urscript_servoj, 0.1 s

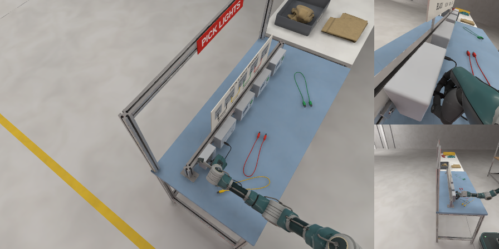R joints 37 12 -8 63 -25 -83 103, 677 -338 899, 38 -3 -92, -7 -100 0, 0, tips 15 35 106, 19 56 108, 7 45 63, -10 43 56, -22 42 51. Torso joints 797. Base. Camera 407 111 2252, 35 -37 -86, -82 -56 -9
servoj([0.6465, 0.2022, -0.1402, 1.0991, -0.4405, -1.4449, 1.7947])
rq_move(255)
set_thumb([0.015, 0.035, 0.106])
set_index([0.019, 0.056, 0.108])
set_middle([0.007, 0.045, 0.063])
set_ring([-0.010, 0.043, 0.056])
set_little([-0.022, 0.042, 0.051])
set_torso([0.797])
set_base([0.000, 0.000, 0.0000])

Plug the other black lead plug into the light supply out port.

servoj([0.6424, 0.2063, -0.1382, 1.1114, -0.4313, -1.4309, 1.7835])
set_thumb([0.021, 0.054, 0.095])
set_index([0.023, 0.037, 0.095])
set_middle([0.007, 0.044, 0.063])
set_ring([-0.010, 0.043, 0.055])
set_little([-0.021, 0.042, 0.051])
set_base([0.000, 0.000, -0.0001])
